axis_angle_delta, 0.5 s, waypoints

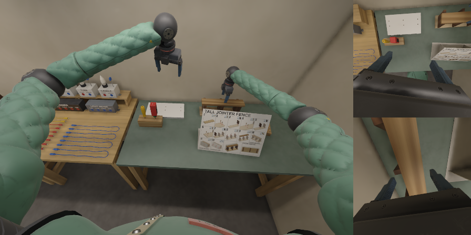R 993 -317 194, 0 1 -100, -100 -2 0, 90. L 769 83 522, 26 0 -97, -26 -96 -7, 100. Base. Camera 148 4 860, 67 5 -74, 7 -100 0

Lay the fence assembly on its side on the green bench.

right position: 0.0 0.1 -5.0; rotation: -0.64 0.22 -0.73 0.7
left position: 0.0 0.0 0.0
base: 0.0 0.0 0.0
